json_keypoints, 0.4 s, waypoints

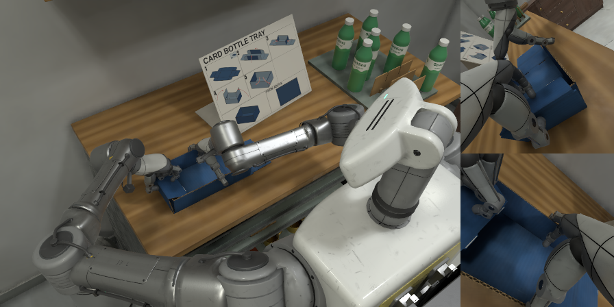R 619 -9 48, -14 0 -99, 99 -4 -14, 104, tips 6 -33 121, 28 150 109, 6 108 136, -18 149 112. L 636 140 60, 0 -10 -100, 2 99 -10, 21, tips 16 -27 121, 16 -82 123, 7 -47 77, -11 -44 68. Base. Camera -124 428 1115, 54 -38 -75, -56 -83 1
{"right": {"points": [635.6, -8.9, 167.1, 557.7, -6.4, 56.8, 680.1, -10.8, 39.6], "thumb": [6.1, -33.0, 121.5], "index": [27.5, 150.1, 109.3], "middle": [6.5, 108.0, 135.6], "ring": [-18.4, 149.3, 111.5]}, "left": {"points": [635.4, 151.6, 179.1, 636.1, 160.2, 57.7, 635.1, 119.0, 61.8], "thumb": [15.9, -26.7, 120.9], "index": [16.5, -81.8, 123.0], "middle": [6.6, -46.7, 76.7], "ring": [-10.7, -44.3, 68.3]}, "base": [0.0, 0.0, 0.000]}

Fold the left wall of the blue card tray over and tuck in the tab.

{"right": {"points": [636.1, -7.6, 154.9, 556.2, -5.5, 46.1, 678.3, -9.5, 26.7], "thumb": [6.1, -28.4, 124.3], "index": [27.1, 142.7, 116.1], "middle": [8.0, 115.3, 133.6], "ring": [-18.2, 141.9, 117.9]}, "left": {"points": [636.9, 164.5, 174.6, 637.1, 150.8, 53.7, 636.2, 111.9, 64.9], "thumb": [15.7, -27.0, 120.8], "index": [16.5, -81.0, 122.9], "middle": [6.6, -46.7, 76.6], "ring": [-10.6, -44.3, 68.2]}, "base": [0.0, -0.1, 0.000]}
